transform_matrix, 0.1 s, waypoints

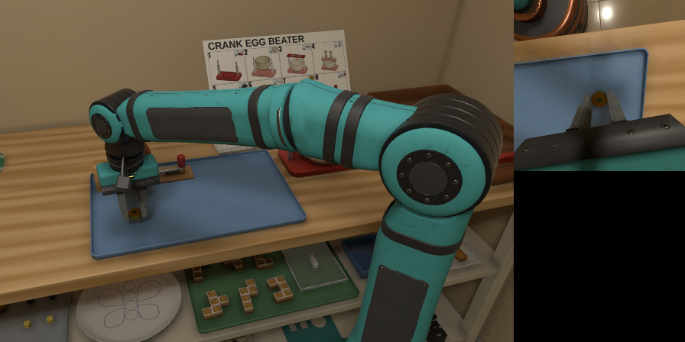R 429 384 50, 0 0 -100, -19 98 0, 26. Camera -332 316 662, 80 -20 -57, -22 -97 3
matrix: -0.982 -0.189 -0.002 0.429 -0.189 0.982 0.002 0.384 0.002 0.002 -1.000 0.050; gripper: 0.026

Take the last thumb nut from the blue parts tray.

matrix: -0.766 -0.643 0.003 0.472 -0.643 0.766 0.002 0.293 -0.004 0.000 -1.000 0.090; gripper: 0.015
